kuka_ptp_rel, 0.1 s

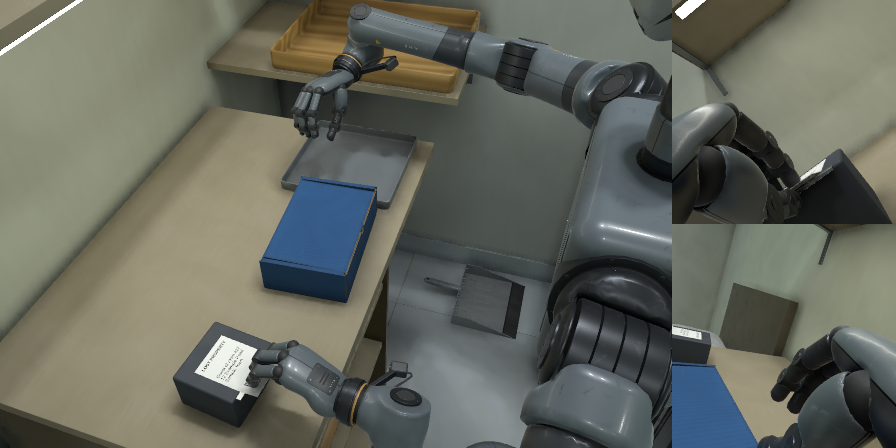R joints 46 58 -29 54 135 -83 -61, 623 -308 161, -10 61 -79, 48 72 49, 30, tips 17 23 124, 26 70 125, 6 70 125, -15 71 121. L joints 6 68 -62 119 -68 -63 121, 484 187 81, 78 -1 -62, -62 2 -78, 0, tips 17 -42 123, 25 -58 124, 6 -59 124, -13 -56 121. Torso joints 661. Base. Camera 145 615 880, 32 -65 -68, -91 -41 -4

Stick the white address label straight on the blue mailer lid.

R: PTP_REL {A1 -0.22, A2 0.21, A3 0.06, A4 0.42, A5 0.13, A6 0.14, A7 0.07}
L: PTP_REL {A1 -0.24, A2 1.67, A3 1.26, A4 2.91, A5 1.89, A6 -0.15, A7 -1.63}
L: GRIP(0.0)
L: SET_index({index_x -0.1, index_y 1.2, index_z -0.7})
